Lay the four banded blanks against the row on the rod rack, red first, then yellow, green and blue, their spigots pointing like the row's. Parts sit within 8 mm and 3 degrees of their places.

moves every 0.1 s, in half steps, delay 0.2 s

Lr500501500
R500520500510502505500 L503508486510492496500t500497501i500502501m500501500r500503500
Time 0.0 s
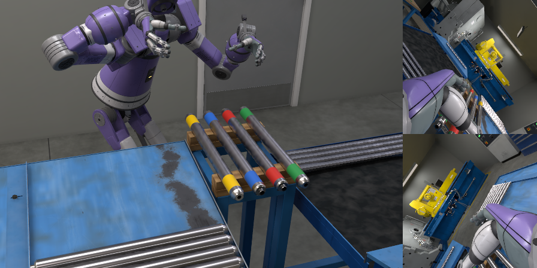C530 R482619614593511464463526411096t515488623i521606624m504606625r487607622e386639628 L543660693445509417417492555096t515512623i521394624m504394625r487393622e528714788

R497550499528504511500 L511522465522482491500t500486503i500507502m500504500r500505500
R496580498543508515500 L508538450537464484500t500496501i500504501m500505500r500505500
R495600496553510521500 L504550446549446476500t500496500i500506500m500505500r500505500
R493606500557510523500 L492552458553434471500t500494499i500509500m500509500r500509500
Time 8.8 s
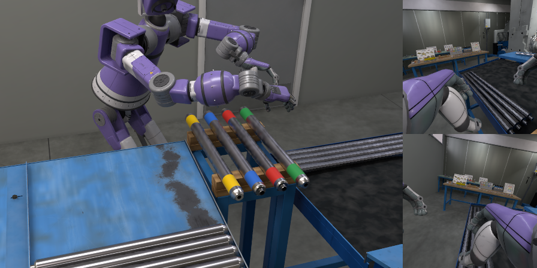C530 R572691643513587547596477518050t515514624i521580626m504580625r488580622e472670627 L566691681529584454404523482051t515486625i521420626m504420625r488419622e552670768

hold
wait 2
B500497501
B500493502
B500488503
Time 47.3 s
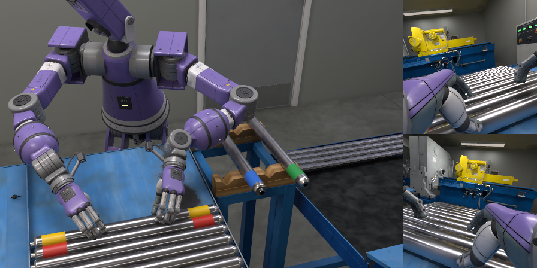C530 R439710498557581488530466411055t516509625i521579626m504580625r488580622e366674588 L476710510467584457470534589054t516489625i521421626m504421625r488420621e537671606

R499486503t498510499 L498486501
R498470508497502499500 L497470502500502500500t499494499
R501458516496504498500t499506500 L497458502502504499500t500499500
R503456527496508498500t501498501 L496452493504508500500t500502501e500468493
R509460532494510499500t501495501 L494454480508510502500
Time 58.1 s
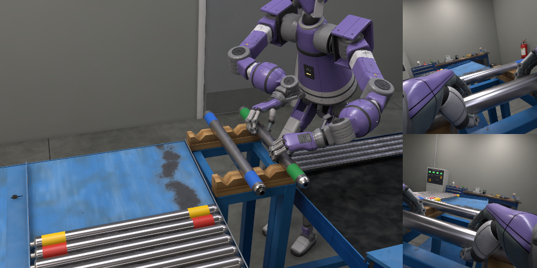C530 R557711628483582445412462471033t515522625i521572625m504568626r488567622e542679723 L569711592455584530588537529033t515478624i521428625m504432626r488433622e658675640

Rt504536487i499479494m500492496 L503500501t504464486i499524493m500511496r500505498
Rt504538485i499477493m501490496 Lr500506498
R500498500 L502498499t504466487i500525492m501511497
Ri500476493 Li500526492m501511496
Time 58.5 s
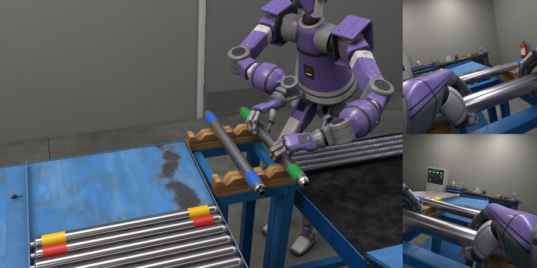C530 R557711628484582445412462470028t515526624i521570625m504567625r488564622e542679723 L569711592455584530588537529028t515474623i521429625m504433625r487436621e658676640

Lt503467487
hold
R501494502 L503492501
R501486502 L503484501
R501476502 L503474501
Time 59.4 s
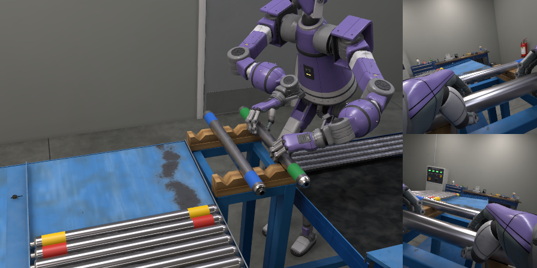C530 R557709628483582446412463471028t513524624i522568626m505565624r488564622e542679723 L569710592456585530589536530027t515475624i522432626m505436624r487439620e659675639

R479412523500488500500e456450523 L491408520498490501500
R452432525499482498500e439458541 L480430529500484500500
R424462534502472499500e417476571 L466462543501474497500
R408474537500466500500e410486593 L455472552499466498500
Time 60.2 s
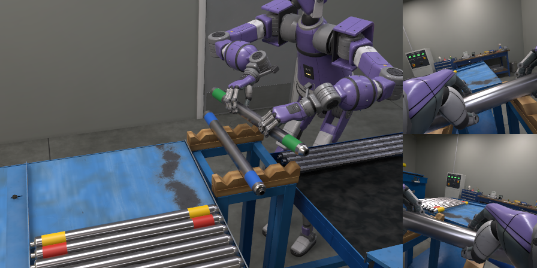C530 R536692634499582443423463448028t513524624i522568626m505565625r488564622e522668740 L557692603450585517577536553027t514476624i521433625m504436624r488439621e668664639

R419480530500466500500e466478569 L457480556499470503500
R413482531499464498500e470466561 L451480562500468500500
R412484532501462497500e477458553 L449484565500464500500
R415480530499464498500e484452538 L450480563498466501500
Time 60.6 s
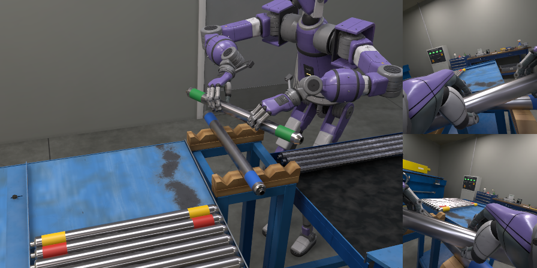C530 R521692639511583446436464432028t513524624i522568626m505565625r488564622e513666755 L548692613447585505564536568026t514476624i521433625m504436624r488440620e666661639

R428474524496472498500e491464520 L458478553498472501500
R443472519496478498500e496486505 L467480542498476501500
R459474517497482499500e499502503 L480482532500482500500
R473472513497488499500e501506497 L489480524498488501500
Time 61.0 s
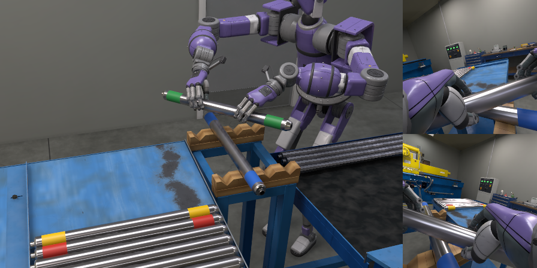C530 R504693643525583450453465419028t514524624i522568626m505565625r488564622e510660762 L537692625448585494547535581027t514476624i521433625m504436624r488440620e652664638

R486476511497494499500e500504500 L499482513498494501500
Re498498501
hold
hold
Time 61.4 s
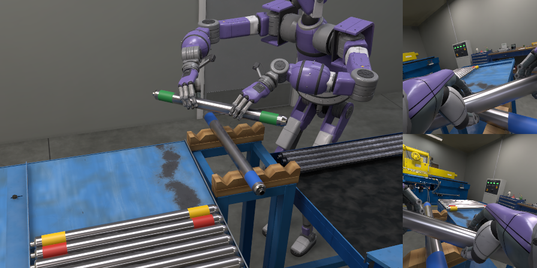C530 R499692644529582451459464416028t513524624i522568626m505565625r488564622e510662762 L533692628448585489541536584027t514476624i521433625m504436624r488440620e643665638

hold
B502498501
B504496503
B506494505
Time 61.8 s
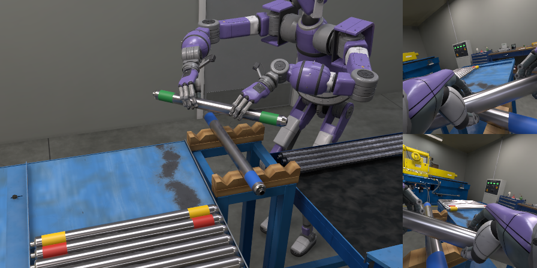C530 R500692644528582451459464416028t513524624i522568626m505565625r488564622e510662762 L534692628448585489541536584027t514476624i521433625m504436624r488440620e643666638

L507484503 B508492507
B511489508
B513486510
B516484512
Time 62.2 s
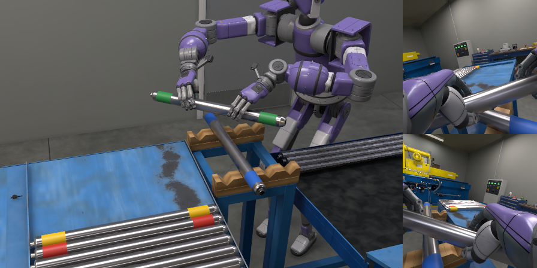C530 R498692642529583452460464415028t513524624i522568626m505565625r488564622e507662761 L532692627448585489539536585027t514476624i521433625m504436624r488440620e642666638

B518482514
B520480516
B522478518
B525476520
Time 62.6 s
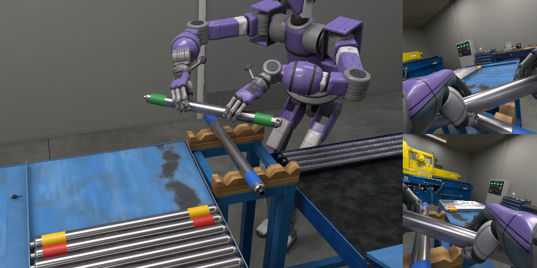C530 R492692638531582453464464414028t513524624i522568626m505565625r488564622e498662757 L527692623449585487536536586027t514476624i521433625m504436624r488440620e637666639

B527474521
B528472522
B530470524
B532469526
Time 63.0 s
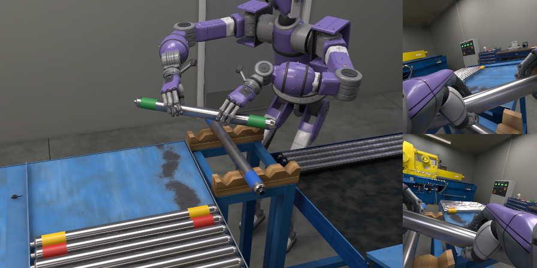C530 R485692630534582455469464412028t513524624i522568626m505565625r488564622e484662749 L520692617449585484531536588027t514476624i521433625m504436624r488440620e630666639

B533467526
B535465528
B536464529
B537464529
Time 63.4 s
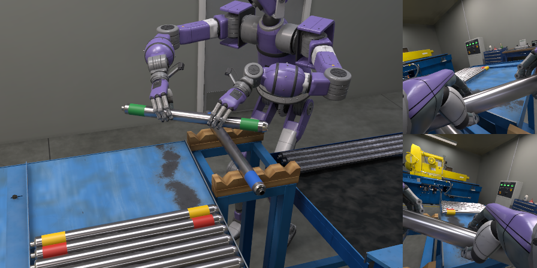C530 R476692619537583457475464410028t513524624i522568626m505565625r488564622e467662739 L513692610451585480524536590027t514476624i521433625m504436624r488440620e620666640

B539463530
B540462531
B540461531
B540460531
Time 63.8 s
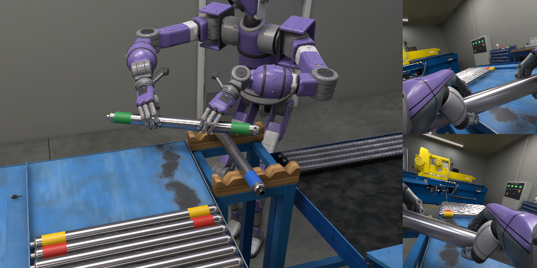C530 R467692606540583461483464408028t513524624i522568626m505565625r488564622e448662724 L504692600453585476517536592027t514476624i521433625m504436624r488440620e609666639

B541460532
B542460533
B542459534
B543458534
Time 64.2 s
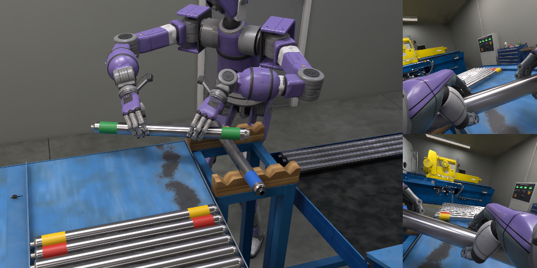C530 R458692591544582464492464407028t513524624i522568626m505565625r488564622e428662707 L496692588455585471508536593027t514476624i521433625m504436624r488440620e596666637

L506482506 B543459533
B541460532
B541460532
B540461532
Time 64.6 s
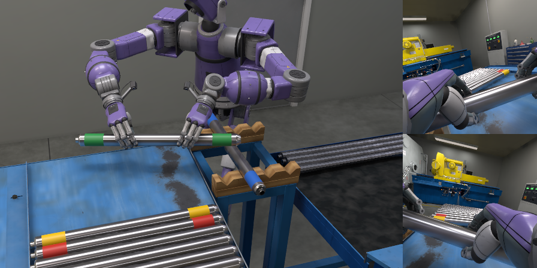C530 R450692575547582469501464407028t513524624i522568626m505565625r488564622e410662687 L488692575458585467499536593027t514476624i521433625m504436624r488440620e584666634

B540461531
B540462531
B539462530
B537464529
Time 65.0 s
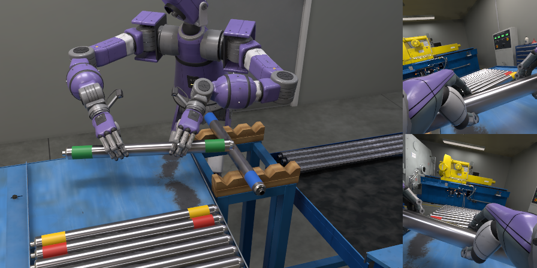C530 R445692559550582473509464407028t513524624i522568626m505565625r488564622e394662667 L483692563461585463490536593027t514476624i521433625m504436624r488440620e572666630

B536465528
B534467527
B533468526
B531469525
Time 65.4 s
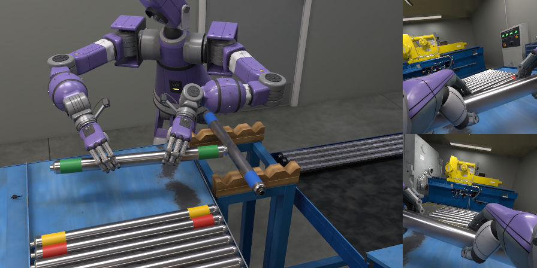C530 R441692543552582478517464408028t513524624i522568626m505565625r488564622e381662647 L478692551465585460483536592027t514476624i521433625m504436624r488440620e562666625

B529471523
B527473521
B525475520
B523477519
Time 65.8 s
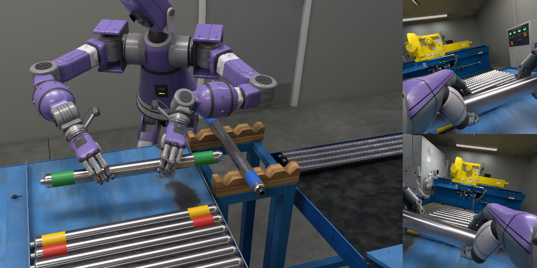C530 R439692530553582482524464410028t513524624i522568626m505565625r488564622e371662629 L476692540467585458476536590027t514476624i521433625m504436624r488440620e554666620

B521479517
B520480515
B517483513
B514486512
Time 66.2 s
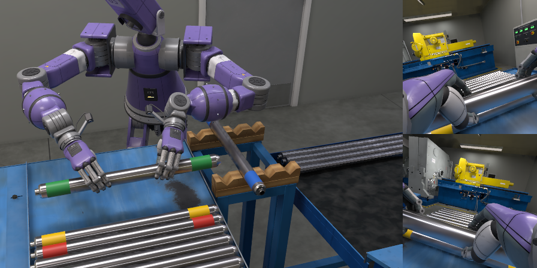C530 R438692521554582484528464411028t514524624i522568626m505565625r488564622e365662615 L474692533470585456471536589027t514476624i521433625m504436624r488440620e547666616

B512488510
B510490508
B507492506
B505495504
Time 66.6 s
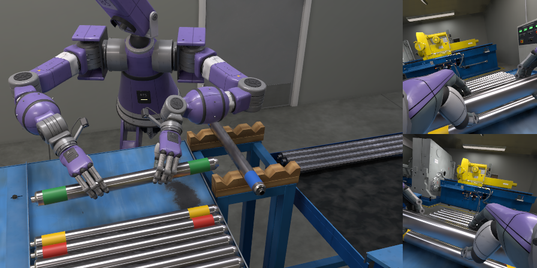C530 R438692515555582486531464412028t514524624i522568626m505565625r488564622e362662606 L474692528471585455469536588027t514476624i521433625m504436624r488440620e544666614

hold
hold
hold
R495476508
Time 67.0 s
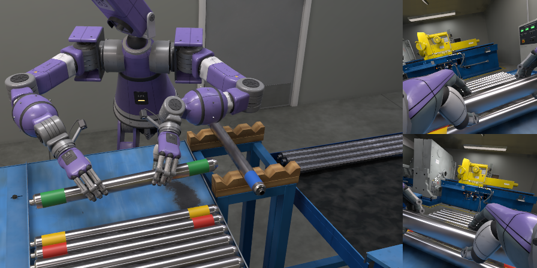C530 R438692513555582487532464412028t513524624i522568626m505565625r488564622e360662602 L473692526472585455468536588027t514476624i521433625m504436624r488440620e542666612

hold
hold
hold
hold
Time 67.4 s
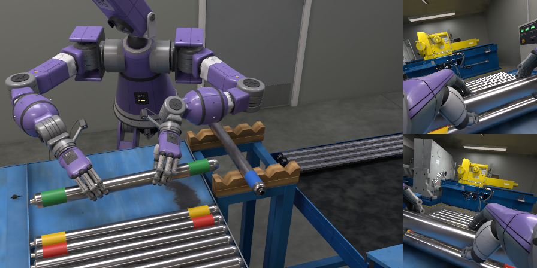C530 R438692513555582487532464412028t513524624i522568626m505565625r488564622e360662602 L473692526472585455468536588027t514476624i521433625m504436624r488440620e542666613

R494490509503500501500 L499492510501500502500
R490502511506502501500 L495504510504502502500
R484518515510502505500 L490522511510504505500
R479528516514502508500 L487534513514504508500
R479538516514502508500 L487544513516504506500
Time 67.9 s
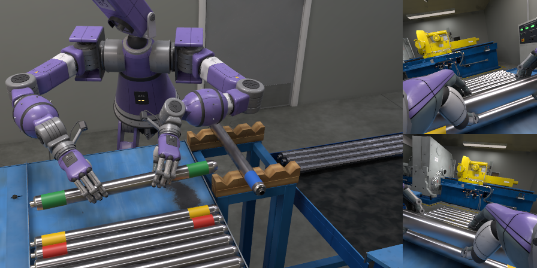C530 R437695514554583488531467411028t513524624i522568626m505565625r488564622e360662602 L473695527470585457468533589026t514476624i521433625m504436624r488440620e542667612

R479544516514504508500 L487550513516504506500e491518496
R484544512510502505500 L490548511510504505500e492518498
R489536509507500503500 L496540509505502504500e496516500
R495526508 L501530509501502502500e496516500
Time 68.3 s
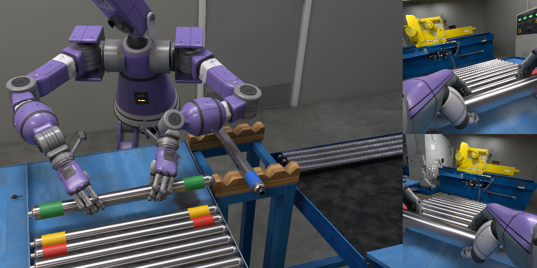C530 R433708516549587496530479407028t513524624i522568626m505565625r488564622e360665603 L469708528465588468469521593027t514476624i521433625m504436625r488440621e540671612

R497518507 L503520508e498512501
R497506507 L503510508e498508501
R497500507 L501504509e498504501
R497496507 L501498509
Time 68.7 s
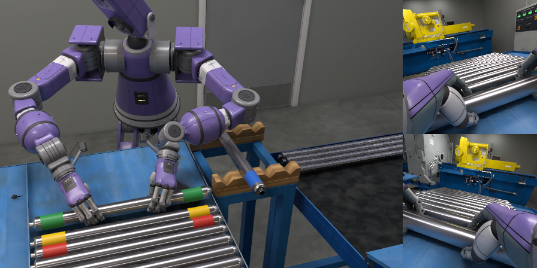C530 R433717517549587498530481407028t514524624i522568626m505566625r488564622e361670603 L469717528464588470469519593027t514476624i521432625m504436625r488440621e539676612

R500512504t504529490i499484494m500494497 L499512506500500500500t503473491i499517495m500506498
R500512504t501510498i499494499m500498499 Lt501491498i500506498m500502499r500501500
Rt499499500i500499500m500499500 Lt500502501i500501500m500500499r500499500
Rt499497501i500499500m500500499r500501500 Lt499504500i500501499m500500499
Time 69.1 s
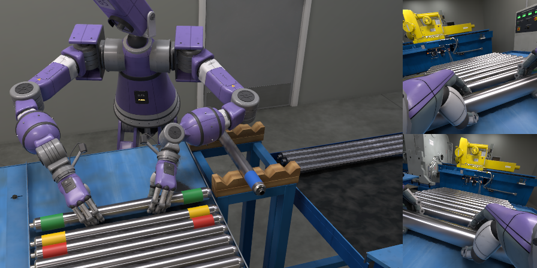C530 R433718517549587498530480407028t514526624i522570626m504567625r488564622e362671603 L469718529464588469469520593026t515474624i521431626m504435625r488439621e539677612

Rt499496500i501499499m500500499r500502500 Lt499504500i500501499m500500499r500499499
Rt499497500i500499499m500499498r501500499 Lt499504500i500501499m500501499r500501499
Rt500493500i500502499m501501499r501504499 Lt498506501i500498500m501499499r501497499
Rt500490500i499505499m500506499r501509498 Lt498510501i500494500m501493499r501494499
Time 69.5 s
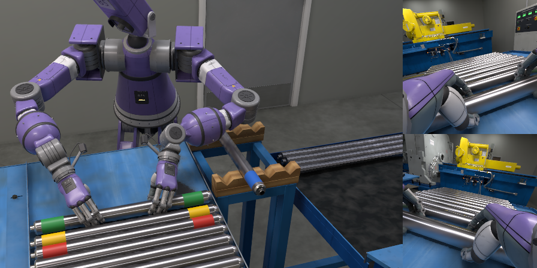C530 R433718516549587498531480407035t514523624i522574626m504572626r487570623e362671603 L469718528463588470469519593034t516477623i521427626m504430626r487433622e539677612

Rt501489501i499505499m500507499 Lt498511502i500493500m501493499r501492499
Rt500490501i499503500m500507499r500506499 Lt498511501i500496499m500493499r500490499
Ri500499500m500506500 Lt498510501i500501500r500494500
R499510503501500502500t499493500r499503500 L499510503501500497500t498510501i500503500r499498500
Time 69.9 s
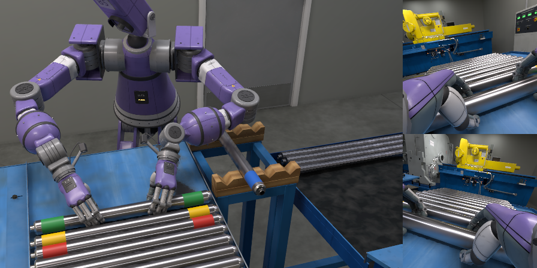C530 R433717517549587497530480407044t516518624i521579625m504577625r488576621e362671603 L469717529463588469469520593043t516480624i521420626m505424625r488425621e539677612

R499506503498500501500t498493500m499504500r499504501 L501504502498500497500t498511500m500497500r499499501
R498496501494498499500 L502494503495500496500t498510500e504492500
R497484502491498496500t499498500m500500501r500502501 L503484505492500495500t498508500i499500500m500500501r500499501
R498476504491498496500t500508500i500497500m500498500r500495500e485490507 L502476506490498495500t500501500m500502501
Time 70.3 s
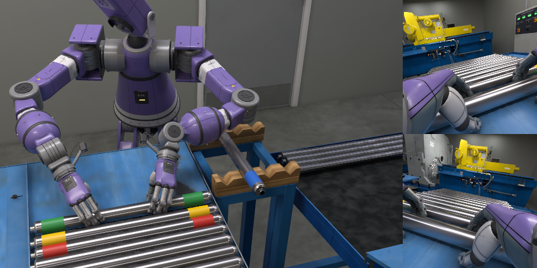C530 R433717517550587495530478407052t516513624i521578625m504581625r488579621e361671603 L469717529464588467469522593051t515487625i521422625m504420624r487422621e539677612

R498470501490498495500t501518498i500492499m500495499e487488506 L500470504489498493500t501496500i500502500m500500501r500501499
R502476496490498495500t502524496i500489498m500494499r500497499 L503474498490500495500t502482498i500508499m500503499r500503499
R502484489492500495500t500495501i500504501m500500501r500503500 L507482489492500495500t502478497i500510498m500504498
R507490477494500499500t499487502i500508501 L509488477t500501500i500496500m499500500r500499500
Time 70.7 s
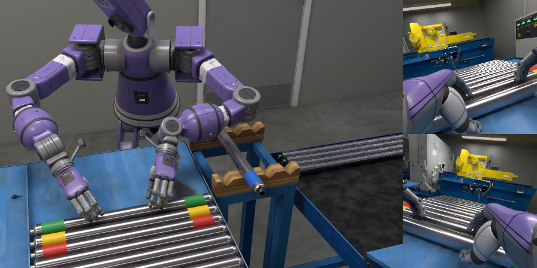C530 R433711516553584490530470410037t515523623i521573625m504578624r487576622e359669604 L469711529468586461469530590052t515488624i521423625m504420626r487421622e540675613

R510496470t499488502i500506501m500501501r500500501 L510496470497500499500m500498501
R513502468499500498500t500494500i500503500m500502500r500501500 L512502466497500499500r500498500
R511504469499500498500i500502500 L510502468m500499500
R508502476 L508502476
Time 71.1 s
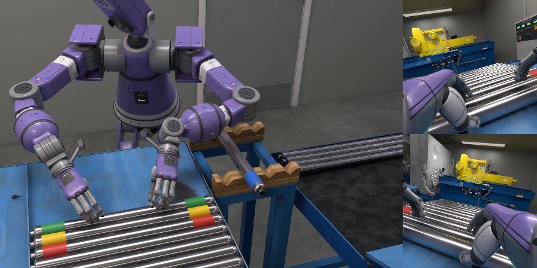C530 R434709512554583487530467411046t515517625i521577625m504578626r487579622e361671603 L471710524469585458470533589047t515484624i521422625m504421625r487421621e540674612

R504500483498500501500 L505500485
L503500493
hold
R502504496t498505500 Lt500497500
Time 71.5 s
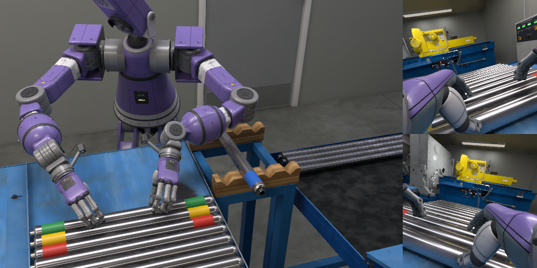C530 R436710507554583487530466411054t516510624i521579625m504580625r487580622e368673601 L472710520470585458470534589053t515488624i521421625m504420625r487420621e538674611

Rt498506500 Lt500496500
Rt498507500
R501502497t498508500 L501500497t500495500
R500496500t498509500 L500488500
R499486503 L497474507497498499500t500494500
R496468509t498509499 L492456517496496500500t500497500e507478500
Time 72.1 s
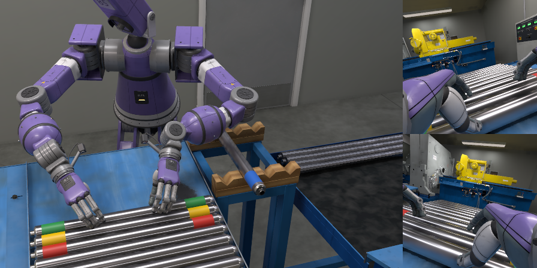C530 R436709507554583487530466411054t516510625i521579625m504580625r487580622e368673600 L472709520470585458470534589052t515488624i521421625m504420625r487420621e538674611

R492452514499496498500 L482444528493494500500t500501500
R485436521497488499500t500498500 L472436541488488500500
R480434524497480499500t501495500 L460442553487480501500t500502500
R473440529496474500500 L452454566489474502500
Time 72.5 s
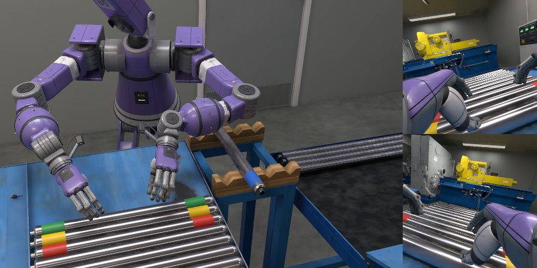C530 R435702509555583487532465412045t514519624i521579625m504580625r487580622e365670601 L470700524471583453467538587049t515484624i521421625m504420625r487420621e539671611

R470454535496468500500 L444468576493468504500t500501500e444502464
R470478543495468503500 L447486576499468503500e433504462
R473496540497472502500 L454500569504472502500e434508466
R481510533497478502500 L468510551508480502500
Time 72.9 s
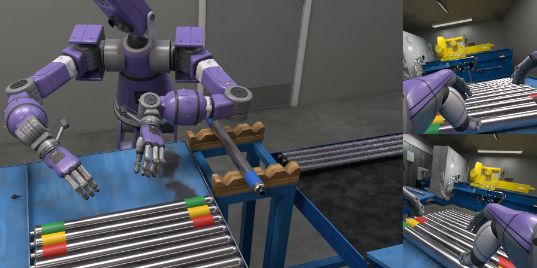C530 R429691516556583495548463421050t515514624i521579625m504580625r487580622e360668603 L461691538480579442450542576050t515485624i521421625m504420625r487420621e532671606

R490512521498486501500 L481510531508488502500
R496508512 L491506515
hold
R500500500
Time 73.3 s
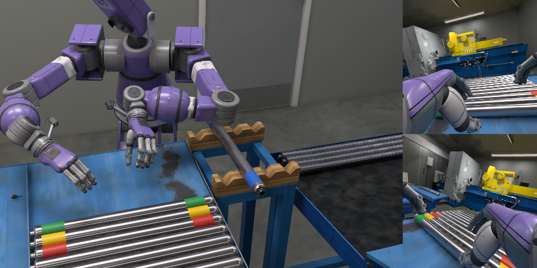C530 R426692523555584500559462429050t515514624i521579625m504580625r487580622e356670606 L455692547486581443440538570050t515486624i521421625m504420625r487420621e522673601

hold
hold
hold
L499502498
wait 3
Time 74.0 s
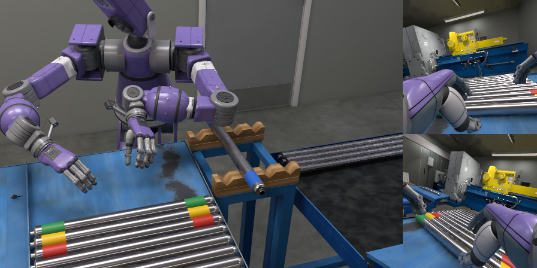C530 R426692523555584501559462429050t515514624i521579625m504580625r487580622e356671606 L455692547486581444440538570050t515486624i521421625m504420625r487420621e521673601

B500499502
B499497508
B499493516
B499488526
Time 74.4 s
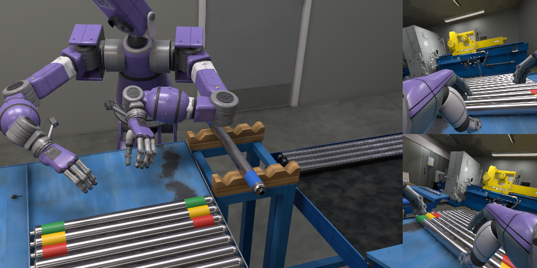C530 R426692523555584501560462429050t515514624i521579625m504580625r487580622e356671606 L455692547486581444440538570050t515486624i521421625m504420625r487420621e521673601

B499484535
B498480544
B498477551
B498474558
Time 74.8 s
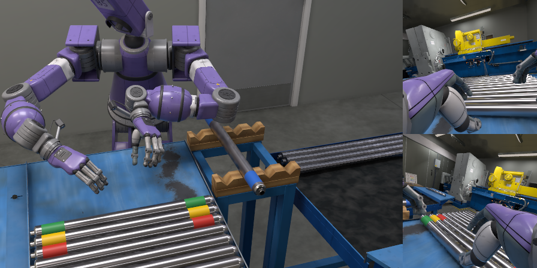C530 R435692522554584506565462434050t515514624i521579625m504580625r487580622e358671600 L462692549490581443434538565050t515486624i521421625m504420625r487420621e522673607

B498471564
B498468571
B498466574
B498464579
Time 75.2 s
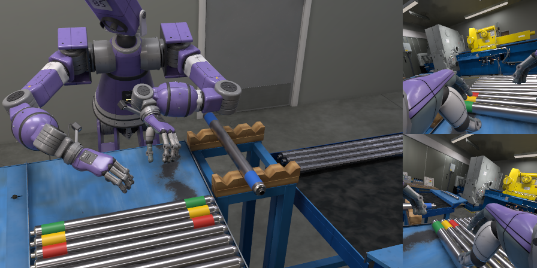C530 R452692524553584515576462447050t515514624i521579625m504580625r487580622e363671588 L474692555501581442424538553050t515486624i521421625m504420625r487420621e524673621

B498464582
B498462585
B498462585
B498461586
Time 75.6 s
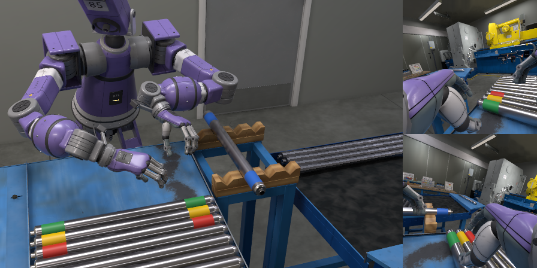C530 R475692530548584527586462466050t515514624i521579625m504580625r487580622e373671572 L489692565514581444414538534050t515486624i521421625m504420625r487420621e522673641

L499500498 B498462585
B498462585
B498463582
B498465577
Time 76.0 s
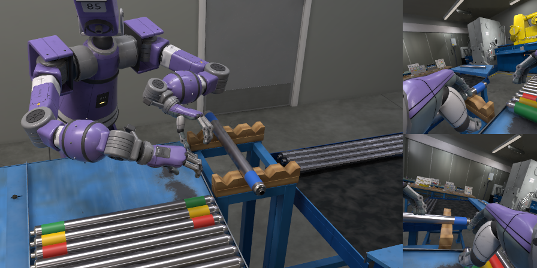C530 R497692542540584538592462488050t515514624i521579625m504580625r487580622e387671558 L502692580527581449408538512050t515486624i521421625m504420625r487420621e515673662

B497468572
B498471566
B498473560
B498476553
